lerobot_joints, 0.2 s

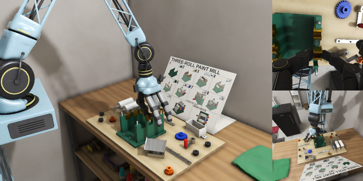R joints -17 32 -23 127 19 23 58, 570 -49 144, 1 -8 -100, 21 -98 8, 11, tips 0 -19 175, 30 95 176, 0 16 177, -30 101 174. Torso joints 577. Base. Camera 84 -971 720, 39 83 -41, 89 -45 -6
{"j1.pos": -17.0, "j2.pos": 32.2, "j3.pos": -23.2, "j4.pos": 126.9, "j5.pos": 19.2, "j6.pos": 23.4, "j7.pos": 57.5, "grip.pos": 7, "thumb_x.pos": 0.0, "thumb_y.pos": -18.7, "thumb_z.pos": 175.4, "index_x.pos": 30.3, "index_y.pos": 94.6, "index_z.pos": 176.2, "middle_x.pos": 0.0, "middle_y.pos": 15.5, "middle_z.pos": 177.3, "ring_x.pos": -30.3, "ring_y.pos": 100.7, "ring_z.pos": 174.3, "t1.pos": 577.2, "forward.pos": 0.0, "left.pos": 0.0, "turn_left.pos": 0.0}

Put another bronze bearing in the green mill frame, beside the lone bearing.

{"j1.pos": -16.9, "j2.pos": 32.5, "j3.pos": -23.1, "j4.pos": 126.8, "j5.pos": 19.2, "j6.pos": 23.3, "j7.pos": 57.5, "grip.pos": 0, "thumb_x.pos": 0.0, "thumb_y.pos": -10.6, "thumb_z.pos": 172.4, "index_x.pos": 30.3, "index_y.pos": 95.4, "index_z.pos": 176.1, "middle_x.pos": 0.0, "middle_y.pos": 3.2, "middle_z.pos": 172.4, "ring_x.pos": -30.3, "ring_y.pos": 100.4, "ring_z.pos": 174.5, "t1.pos": 577.2, "forward.pos": 0.0, "left.pos": 0.0, "turn_left.pos": 0.0}
